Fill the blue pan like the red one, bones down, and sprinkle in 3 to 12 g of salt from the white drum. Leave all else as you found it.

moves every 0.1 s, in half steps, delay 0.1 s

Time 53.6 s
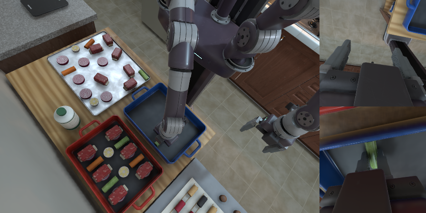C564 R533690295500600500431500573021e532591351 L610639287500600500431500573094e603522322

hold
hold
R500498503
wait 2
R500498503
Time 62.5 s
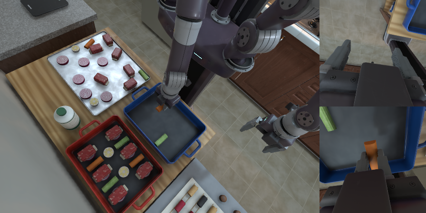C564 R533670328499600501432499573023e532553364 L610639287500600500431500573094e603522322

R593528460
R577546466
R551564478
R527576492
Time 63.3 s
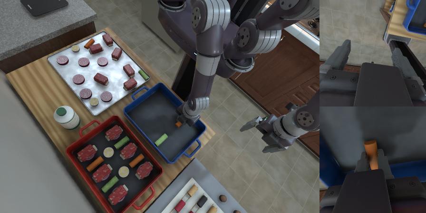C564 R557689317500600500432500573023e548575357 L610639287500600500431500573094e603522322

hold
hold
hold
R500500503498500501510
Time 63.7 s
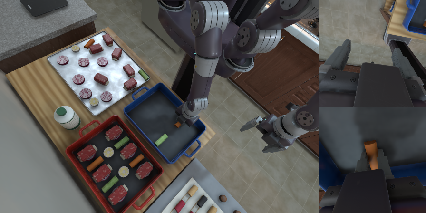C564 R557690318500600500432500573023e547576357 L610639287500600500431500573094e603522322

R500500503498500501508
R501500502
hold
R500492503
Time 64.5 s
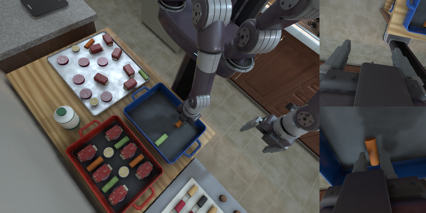C564 R557684318500600499432500573031e547572358 L610639287500600500431500573094e603522322

R463432538
R446450554503498500500
R430468566503496500500
R423486571502494499507
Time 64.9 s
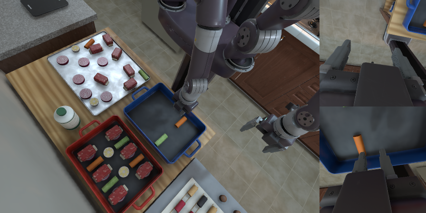C564 R547671326500600499431501572031e542556363 L610639287500600500431500573094e603522322

R421494575500494500500
R421498575501494502500
R421498575501492502500
R421498575501492502500
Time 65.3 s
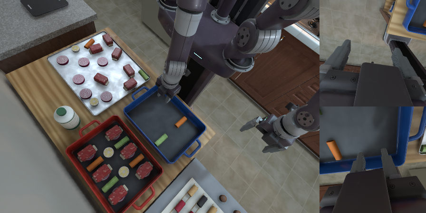C564 R530670341500600499428501569038e531549368 L610639287500600500431500573094e603522322

R421500578503492500500
R421500575503492500500
R421500575501492502500e435490524 Le498500501
R421500575501492502500
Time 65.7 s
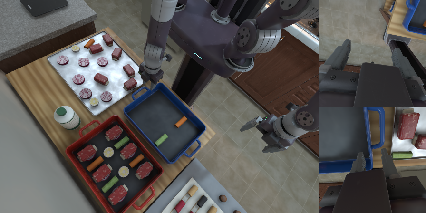C564 R512670356501600500424501565038e517546374 L610639287500600500431500573094e603522322

R421500575501492502500
R421498575500492500500
R421498575500492500500
R420498573500494500500
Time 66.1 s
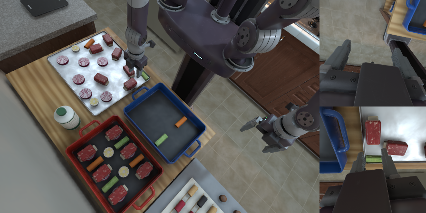C564 R494670372500600500420500560038e502544380 L610639287500600500431500573094e603522322

R419498572500494500500
R418496570500492500500
R416494571502492499500
R415494570503492500500e457502576 Le502500499
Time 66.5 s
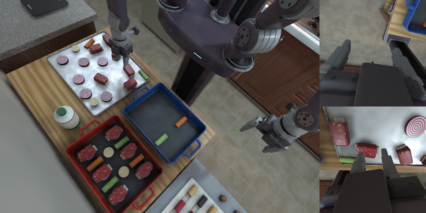C564 R476670388500600499417500555038e484544392 L610639287500600500431500573094e603522322

R415496570501492502500e472506579
R418494567498492501500e470506576
R420496573500492500500e464508568
R420500576501492502500e466514564
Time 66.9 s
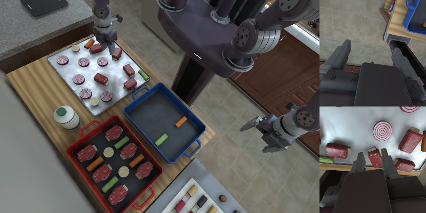C564 R458669402500600499414501550038e474545407 L610639287500600500431500573094e603522322

R419502575501492502500e470516560
R420504573501494502500
R420508573501494502500
R427518569
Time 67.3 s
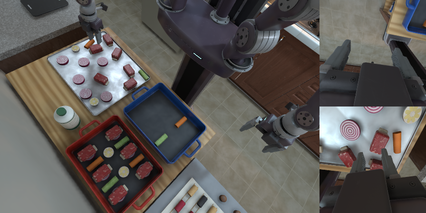C564 R440670418500600499411501546038e467548421 L610639287500600500431500573094e603522322

R441536558503498500500
R459542542501498502500
R479538521
R493524508
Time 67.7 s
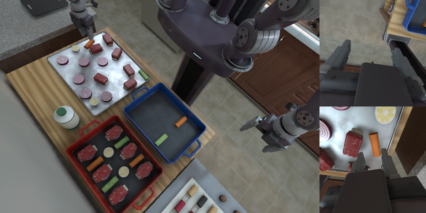C564 R428678428500600499410501544038e461558429 L610639287500600500431500573094e603522322

hold
R501500502501500502500
hold
hold
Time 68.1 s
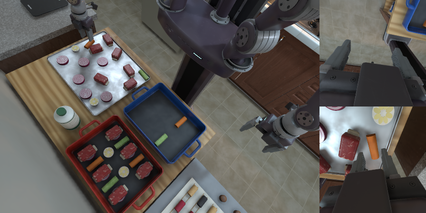C564 R428680429500600500410500544038e459561430 L610639287500600500431500573094e603522322

R501510502 Le503494490
R501524504
R501536504500498500500
R501544502
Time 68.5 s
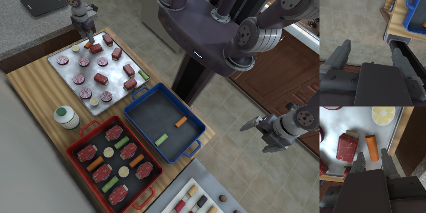C564 R428684429500600500410500544038e458563430 L610639287500600500431500573094e603521321

R503534500
R503520500
R503510500
hold
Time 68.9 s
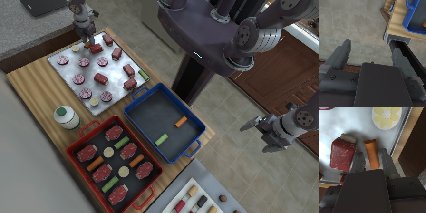C564 R428691429500600500410500543038e456570430 L610639287500600500431500573094e603521321

hold
R501498502500500500482
hold
hold
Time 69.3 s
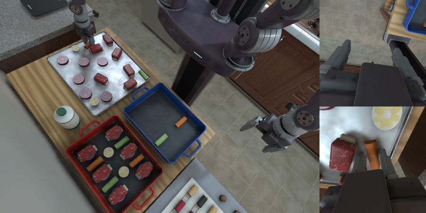C564 R428691429500600500410500543023e456570430 L610639287500600500431500573094e603521321

hold
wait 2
R501484502
R503464500
R505438496
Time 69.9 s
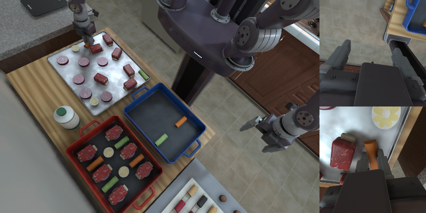C564 R428689429500600500410500543023e456569430 L610639287500600500431500573094e603521321

R512420489
R527424467500502500500
R544438442
R556460425500504497500
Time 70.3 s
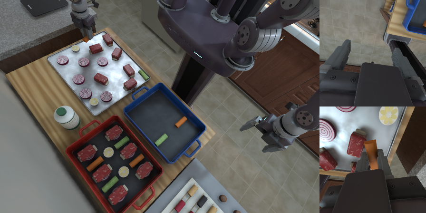C564 R432673424499600500410499544023e461555427 L610639287500600500431500573094e603521321

R563480414500506497500
R567492409499508498500
R568498411497510500500
R566500412497510500500
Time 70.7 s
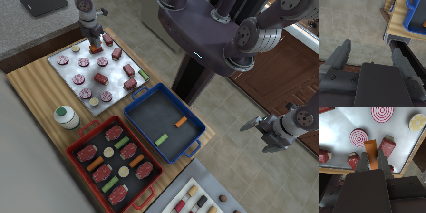C564 R445670405499600501413499548023e468548414 L610639287500600500431500573094e603521321

R568498411499510498500
R569498409499510498500
R568500411499508498500
R565500410499508498500
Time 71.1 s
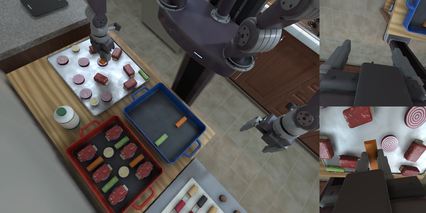C564 R461670386499600501416499555023e477546398 L610639287500600500431500573094e603521321

R565498410497510500500
R567498409497510500500
R567500409499510498500
R568500411499510498500
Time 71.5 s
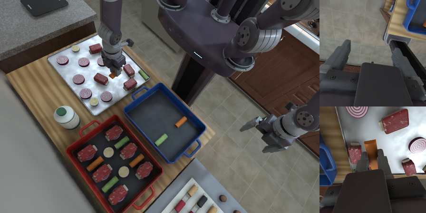C564 R475670366499600501421499561023e488546384 L610639287500600500431500573094e603521321

R565500410497510500500
R565500410497510500500
R567500409499510498500
R565498410499508498500
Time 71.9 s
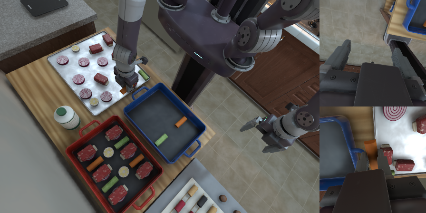C564 R490670346499600501425499567023e501548372 L610639286500600500431500573094e603521321

R566500412499508498500
R566504412497510500500
R565510413497508500500
R559528420499506498500
